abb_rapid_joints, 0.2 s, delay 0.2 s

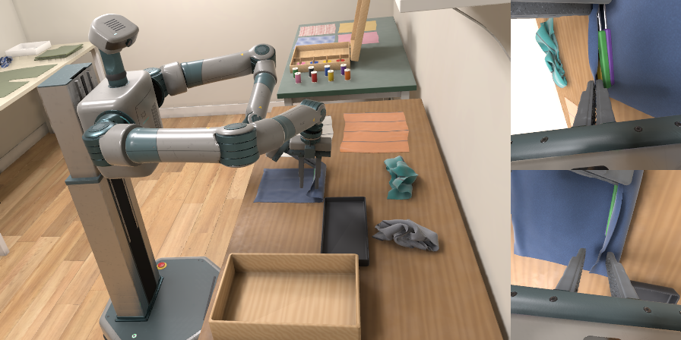R joints 95 20 -101 84 101 -83 -25, 643 -76 43, -10 1 -99, 99 -5 -10, 38. L joints 94 22 -115 121 28 -82 21, 663 50 47, 79 -5 -61, -61 4 -79, 3. Torso joints 607. Base. Camera 711 -1421 895, -15 85 -50, 99 10 -13
T_ROB_R: MoveAbsJ [95.1,20.5,-101.4,84.0,101.1,-83.1,-25.1], vmax, fine, tool0;
T_ROB_R: g_MoveTo 38.0;
T_ROB_L: MoveAbsJ [94.0,22.2,-114.7,121.3,28.2,-82.0,21.2], vmax, fine, tool0;
T_ROB_L: g_MoveTo 3.1;
Set_torso [607.5];
Set_base [0.0,0.0,0.0];

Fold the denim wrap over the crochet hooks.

T_ROB_R: MoveAbsJ [95.1,20.6,-101.3,84.0,101.0,-83.0,-25.1], vmax, fine, tool0;
T_ROB_L: MoveAbsJ [94.4,22.3,-114.4,120.9,28.9,-81.4,20.6], vmax, fine, tool0;
T_ROB_L: g_MoveTo 18.8;
Set_base [-0.1,-0.1,0.0];
